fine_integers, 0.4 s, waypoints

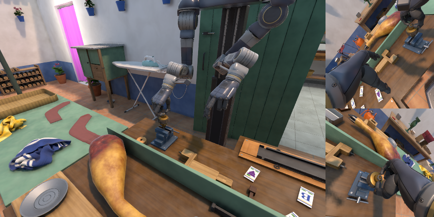R 474 -125 167, -1 0 -100, 99 -13 -1, 13, tips 17 27 106, 17 67 108, 6 44 74, -10 40 66, -22 39 60. L 411 118 234, 0 0 -100, -94 34 0, 96, tips 15 12 123, 24 -105 124, 6 -106 125, -10 -40 66, -21 -39 59. Base. Camera 996 284 555, -70 -55 -46, -60 80 -4
47363,-12490,16744,-23574,-20671,24,1317,1688,2688,10599,1733,6659,10823,636,4350,7414,-967,4017,6573,-2160,3933,5989,41096,11842,23399,18008,-25729,20,9600,1511,1229,12299,2404,-10539,12435,595,-10618,12530,-981,-3965,6631,-2100,-3875,5941,0,0,0

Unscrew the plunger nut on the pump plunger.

47290,-12390,16774,-29818,-9644,-56,1348,1683,2668,10617,1734,6642,10823,635,4357,7432,-969,4033,6574,-2141,3912,5936,41101,11843,23400,18009,-25732,15,9600,1506,1198,12309,2359,-10554,12428,550,-10619,12530,-989,-3972,6603,-2133,-3920,5969,4,-2,2
